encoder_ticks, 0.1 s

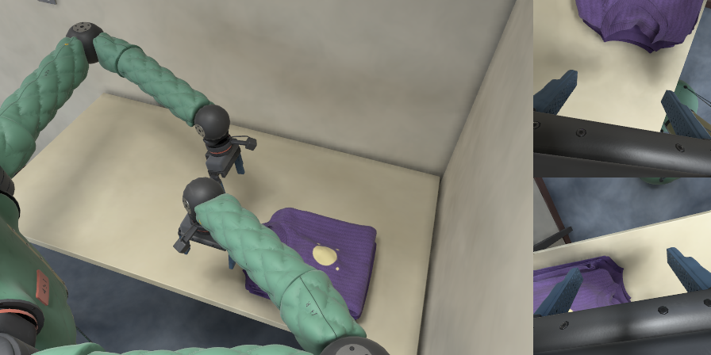R joints 106 35 -104 134 -84 78 54, 508 -33 252, 0 0 -100, -67 74 0, 110. L joints 100 53 -98 125 89 -74 25, 658 154 261, 15 -18 -97, -74 -67 0, 110. Torso joints 674. Base. Camera 291 -676 1192, 35 61 -71, 88 -47 3
3257,2448,868,3573,1097,2932,2667,110,3182,2648,931,3470,3056,1209,2329,110,674,0,0,2048

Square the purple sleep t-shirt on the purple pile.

done
